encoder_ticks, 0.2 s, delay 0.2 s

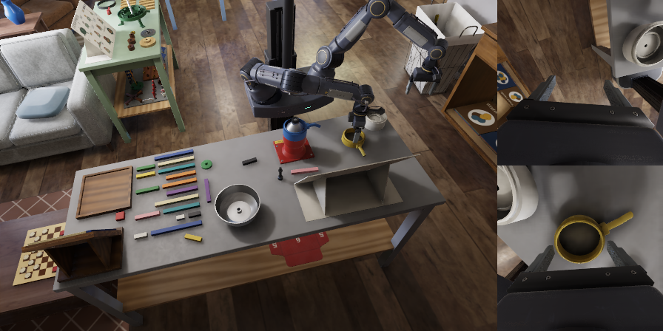R joints -27 77 40 62 -56 76 4, 442 204 57, 0 0 -100, 94 -35 0, 104. L joints 17 20 -35 86 -2 62 -68, 360 548 153, 0 0 -100, -35 -94 0, 95. Torso joints 484. Base. Camera 1367 -424 1151, -62 6 -78, 21 98 -8
1739,2922,2508,2758,1409,2908,2093,104,2237,2275,1651,3023,2025,2757,1272,95,484,0,0,2048

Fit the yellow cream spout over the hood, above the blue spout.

1741,2935,2499,2761,1403,2889,2097,104,2237,2275,1651,3023,2025,2757,1272,95,484,0,0,2048
